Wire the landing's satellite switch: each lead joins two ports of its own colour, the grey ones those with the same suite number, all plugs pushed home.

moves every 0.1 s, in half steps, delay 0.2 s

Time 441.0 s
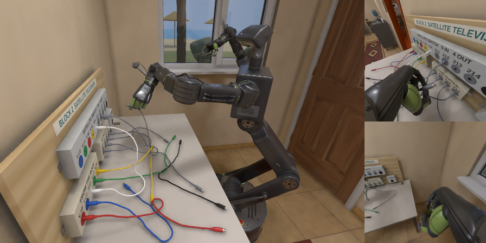C526 R546539580476582448409500542009t517529606i517564608m506543574r490540566l478539560e623552631 L436586455450587500499500600000t518464606i519443608m507455562r490457555l478458550e502549418

L434508484500482500500
L442510485500492500500
L453512488
L475506491
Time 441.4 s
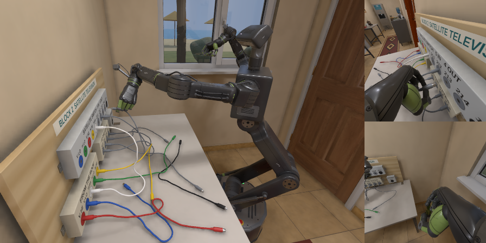C526 R546539580476582448409500542009t517529606i517564608m506543574r490540566l478539560e623552631 L421589452451587491482500598000t518464606i519443607m507455562r490457555l478458550e497551431

L493500495t502484491i503515491
Lt502488494i502511494
Lt501492496i501507496
hold
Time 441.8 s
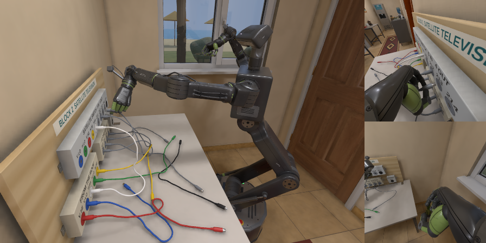C526 R546539580476582448409500542009t517529606i517564608m506543574r490540566l478539560e623552631 L418590451451587491482500598001t518465606i519443608m507455562r490457555l478458550e497552433

hold
hold
L498502500503496496500
L494506501503490492500
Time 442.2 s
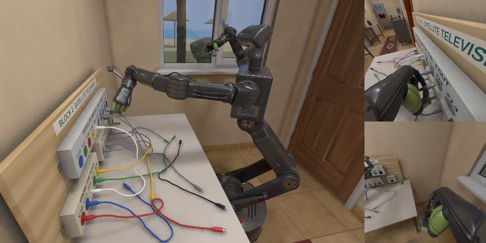C526 R546539580476582448409500542009t517529606i517564608m506543574r490540566l478539560e623552631 L418590451451587491482500598001t518465606i518443608m507455562r490457555l478458550e497552433

L493506503502490490500
L496504501501494492500
L494502499
L494500497
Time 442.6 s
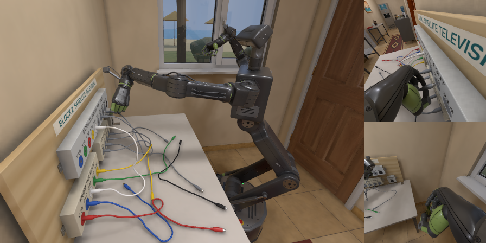C526 R546539581476582448409500542009t517529606i517564608m506543574r490540566l478539560e623552631 L416591451457590490476500597001t518465606i518443608m507455562r490457555l478458550e496552440

L495498495
L495496495
L494494497t502491495i502509495
L494492499t503489495i502511494r500500501
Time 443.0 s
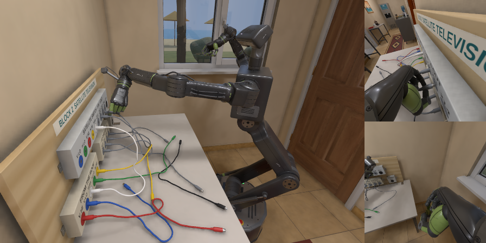C526 R546539580476582448409500542009t517529606i517564608m506543574r490540566l478539560e623552631 L415591451457590490476499597001t517464606i518442608m507455562r490457555l478458550e495553442

L494494499t503488494i502513493
Lt503486493i503514492
L496498497502500500500t504484491i502516490
Lt505483490i499519486
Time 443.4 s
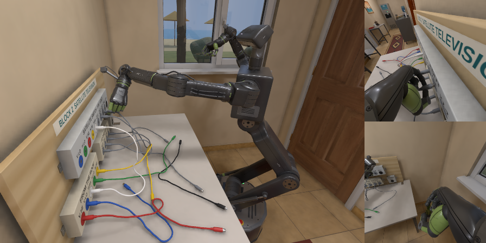C526 R546539580476582448409500542009t517529606i517564608m506543574r490540566l478539560e623552631 L415591450457590490475500597000t517464606i524442609m507455562r490457556l478458550e495553443

Li502518488
Li503517489
hold
hold
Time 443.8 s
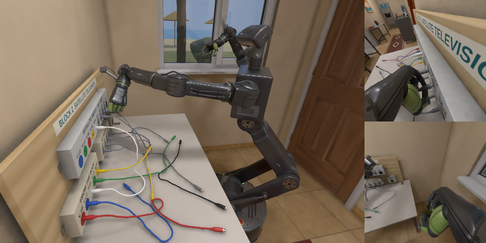C526 R546539581476582448409500542009t517529606i517564608m506543574r490540566l478539560e623552631 L414591451457590490476499597000t516464606i519443608m507455562r490457556l478458550e495553443

L502496498
L508496499
L512496500
L513496498t505484491i503515490r500500499
L508498499t504489494i502511493
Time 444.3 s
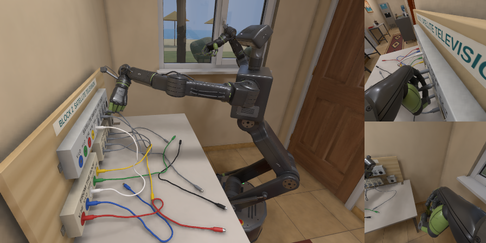C526 R546539580476582448409500542009t517529606i517564608m506543574r490540566l478539560e623552631 L415591451457590490476499597000t517464606i519443608m507455562r490457556l478458550e495552441

L504498499t504493497i501508496
hold
hold
Lt502492496
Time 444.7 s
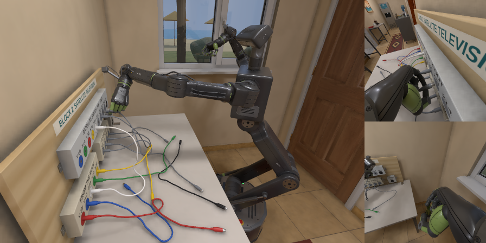C526 R546539580476582448409500542009t517529606i517564608m506543574r490540566l478539560e623552631 L416591451457590490476499597001t518464606i519443608m507455562r490457555l478458550e495552441

hold
hold
L503498496
hold
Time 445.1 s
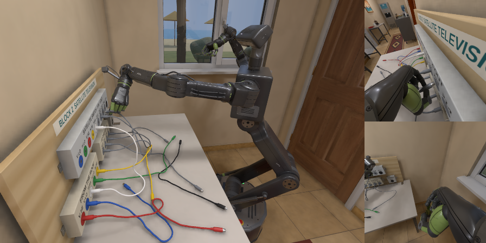C526 R546539580476582448409500542009t517529606i517564608m506543574r490540566l478539560e623552631 L416591451457590490476499597001t519465606i518443608m507455562r490457555l478458550e495552441

hold
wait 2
L502500498498506500500e503494492
L504502499496514499500
L507502497498516500500
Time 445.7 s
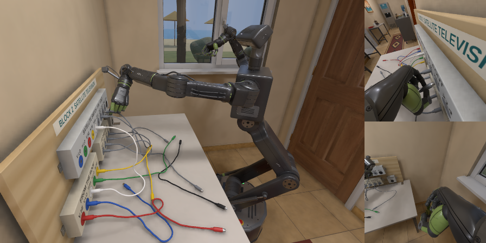C526 R546539580476582448409500542009t517529606i517564608m506543574r490540566l478539560e623552631 L416591451457590491476499597001t519465606i518443608m507455562r490457555l478458550e496552439

L505502497498514500500
L502500498498510500500
hold
L502498498
